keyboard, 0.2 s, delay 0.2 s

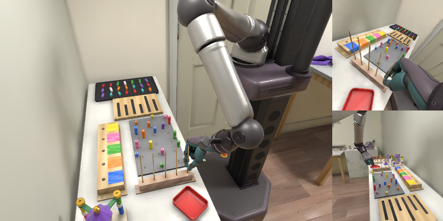R 66 548 453, -30 94 -16, -48 0 88, 0, tips 15 40 124, 16 54 125, 6 44 71, -10 40 63, -22 40 57. Base. Camera 611, -1 59 81, 100 1 0

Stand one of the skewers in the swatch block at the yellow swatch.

> r6 ring 0 1 -1 little 1 1 -1
